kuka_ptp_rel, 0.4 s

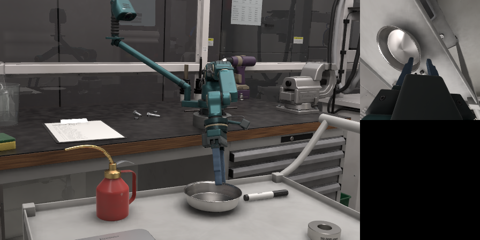R joints -15 78 39 6 39 106, 492 105 864, 38 17 -91, -93 12 -36, 36. Camera 1600 242 1244, -96 -22 -19, -23 97 3

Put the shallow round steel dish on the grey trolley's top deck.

PTP_REL {A1 0.08, A2 -18.61, A3 20.40, A4 0.33, A5 -1.77, A6 -0.46}
